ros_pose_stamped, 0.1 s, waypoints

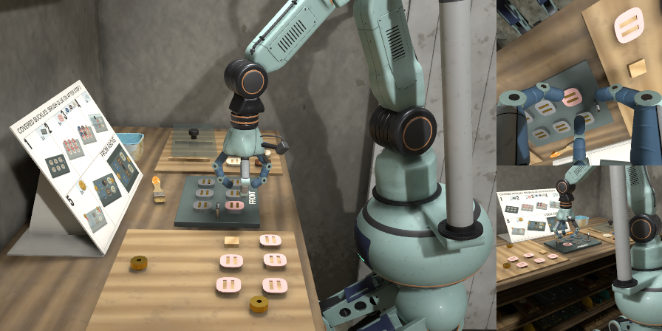R 342 120 79, 0 0 -100, 84 55 0, 49, tips 0 -33 133, 28 17 134, -28 17 134. Base. Camera 361 1170 539, -3 -93 -36, -100 2 3
pose: {position: {x: 0.3423, y: 0.1202, z: 0.0786}, orientation: {x: 0.474, y: 0.880, z: 0.000, w: 0.001}}
gripper: {position: 0.0492}
thumb: {thumb_x: 0.0000, thumb_y: -0.0325, thumb_z: 0.1331}
index: {index_x: 0.0281, index_y: 0.0167, index_z: 0.1336}
middle: {middle_x: -0.0280, middle_y: 0.0166, middle_z: 0.1335}
base: {forward: 0.0000, left: 0.0000, turn_left: 0.000}

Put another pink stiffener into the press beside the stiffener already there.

pose: {position: {x: 0.3116, y: 0.1842, z: 0.0784}, orientation: {x: 0.550, y: 0.835, z: 0.001, w: 0.000}}
gripper: {position: 0.0497}
thumb: {thumb_x: 0.0000, thumb_y: -0.0327, thumb_z: 0.1331}
index: {index_x: 0.0284, index_y: 0.0168, index_z: 0.1337}
middle: {middle_x: -0.0282, middle_y: 0.0167, middle_z: 0.1336}
base: {forward: -0.0011, left: -0.0006, turn_left: 0.000}
